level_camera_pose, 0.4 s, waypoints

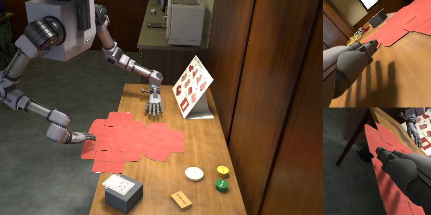R -378 975 1274, 7 99 12, 50 -14 86, 30, tips 56 104 74, 30 143 97, 5 153 102, -20 145 97, -44 122 85. L -10 999 1692, 1 93 -36, -3 36 93, 29, tips 55 -104 74, 30 -143 97, 5 -153 102, -20 -144 98, -44 -122 85. Base. Camera 1763, 2 49 87, 100 -5 0
R405744568507599512550486586030t500500500i500500500m500500500r500500500l500500500 L498750673501593464497536593029t500500500i500500500m500500500r500500500l500500500 B500500500

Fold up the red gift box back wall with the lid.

R405752568507599512550486585029i500499500r500499501l500500501 L497753672502593464496536593029r500501500l500500501
